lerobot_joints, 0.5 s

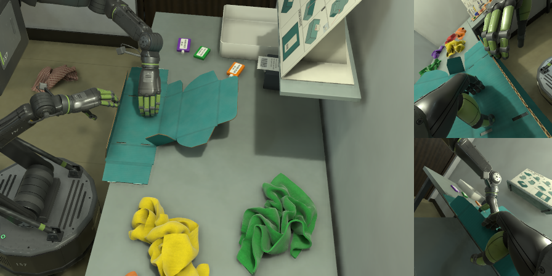R joints -16 6 -26 134 9 -50 -10, 361 -5 848, 43 29 -85, 70 49 52, 73, tips 15 3 125, 21 91 126, 4 92 126, -12 95 121, -28 93 108. L joints 64 31 -75 81 95 -60 -48, 494 58 817, 0 -1 -100, -5 100 -1, 64, tips 16 -7 124, 21 -86 125, 4 -85 125, -12 -86 122, -27 -88 109. Torso joints 394. Base. Camera 746 -1184 2028, -2 68 -74, 100 7 4
{"right_j1.pos": -15.6, "right_j2.pos": 6.5, "right_j3.pos": -26.4, "right_j4.pos": 134.2, "right_j5.pos": 8.6, "right_j6.pos": -49.6, "right_j7.pos": -10.0, "right_grip.pos": 76, "right_thumb_x.pos": 15.0, "right_thumb_y.pos": 3.2, "right_thumb_z.pos": 124.8, "right_index_x.pos": 20.7, "right_index_y.pos": 90.5, "right_index_z.pos": 125.5, "right_middle_x.pos": 3.9, "right_middle_y.pos": 92.4, "right_middle_z.pos": 125.7, "right_ring_x.pos": -12.4, "right_ring_y.pos": 94.8, "right_ring_z.pos": 120.9, "right_little_x.pos": -27.6, "right_little_y.pos": 92.6, "right_little_z.pos": 108.0, "left_j1.pos": 63.7, "left_j2.pos": 31.3, "left_j3.pos": -75.1, "left_j4.pos": 81.2, "left_j5.pos": 94.9, "left_j6.pos": -59.6, "left_j7.pos": -47.9, "left_grip.pos": 66, "left_thumb_x.pos": 15.6, "left_thumb_y.pos": -6.7, "left_thumb_z.pos": 123.8, "left_index_x.pos": 20.6, "left_index_y.pos": -86.2, "left_index_z.pos": 125.4, "left_middle_x.pos": 3.9, "left_middle_y.pos": -84.8, "left_middle_z.pos": 124.7, "left_ring_x.pos": -12.5, "left_ring_y.pos": -86.1, "left_ring_z.pos": 121.7, "left_little_x.pos": -27.2, "left_little_y.pos": -88.3, "left_little_z.pos": 108.8, "t1.pos": 394.1, "forward.pos": 0.0, "left.pos": 0.0, "turn_left.pos": 0.0}

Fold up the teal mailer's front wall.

{"right_j1.pos": -26.6, "right_j2.pos": 14.3, "right_j3.pos": -29.4, "right_j4.pos": 131.7, "right_j5.pos": 6.1, "right_j6.pos": -25.5, "right_j7.pos": -7.5, "right_grip.pos": 75, "right_thumb_x.pos": 15.0, "right_thumb_y.pos": 3.1, "right_thumb_z.pos": 124.8, "right_index_x.pos": 20.6, "right_index_y.pos": 90.4, "right_index_z.pos": 125.5, "right_middle_x.pos": 3.8, "right_middle_y.pos": 90.7, "right_middle_z.pos": 125.7, "right_ring_x.pos": -13.0, "right_ring_y.pos": 88.1, "right_ring_z.pos": 122.0, "right_little_x.pos": -27.6, "right_little_y.pos": 93.4, "right_little_z.pos": 107.4, "left_j1.pos": 62.5, "left_j2.pos": 31.0, "left_j3.pos": -75.5, "left_j4.pos": 80.1, "left_j5.pos": 94.7, "left_j6.pos": -59.0, "left_j7.pos": -49.1, "left_grip.pos": 51, "left_thumb_x.pos": 15.1, "left_thumb_y.pos": -12.5, "left_thumb_z.pos": 124.3, "left_index_x.pos": 21.2, "left_index_y.pos": -84.8, "left_index_z.pos": 125.3, "left_middle_x.pos": 4.0, "left_middle_y.pos": -84.6, "left_middle_z.pos": 125.7, "left_ring_x.pos": -12.4, "left_ring_y.pos": -86.3, "left_ring_z.pos": 121.7, "left_little_x.pos": -27.1, "left_little_y.pos": -88.4, "left_little_z.pos": 108.8, "t1.pos": 394.1, "forward.pos": -0.1, "left.pos": 0.0, "turn_left.pos": 0.0}
